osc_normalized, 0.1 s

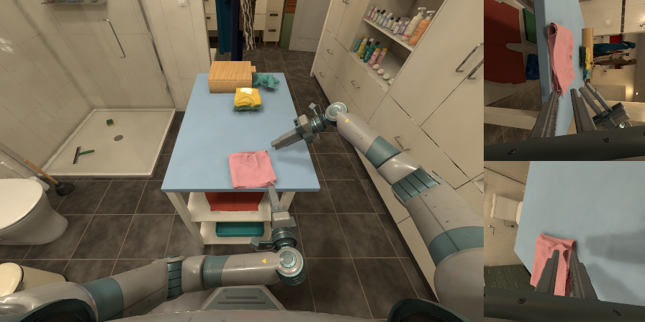R 700 -149 65, 2 78 -63, 12 -63 -77, 21. L 478 -110 44, 97 5 -25, 25 11 96, 25. Base. Head 0 50. Camera 132 -2 638, 64 0 -77, 0 -100 0

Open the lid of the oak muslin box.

[0.000, 0.041, 0.032, -0.096, -0.012, 0.014, 0.46, -0.026, 0.020, -0.013, 0.041, 0.002, -0.015, 0.43, 0.000, 0.000, 0.000, 0.000, 0.000]
